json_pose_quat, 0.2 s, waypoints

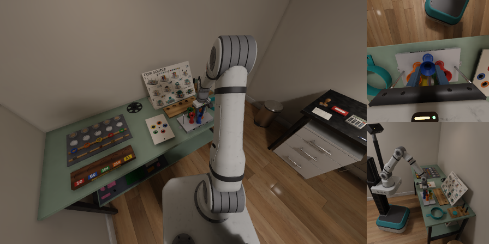R 570 -58 124, 0 0 -100, -40 92 0, 37. Base. Camera -1 139 748, 63 -9 -77, -14 -99 0
{"arm": {"position": [0.570, -0.058, 0.124], "rotation": [0.001, 0.202, -0.979, 0.000], "gripper": 0.037}, "base": [0.000, 0.000, 0.000]}

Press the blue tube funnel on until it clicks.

{"arm": {"position": [0.570, -0.058, 0.118]}}
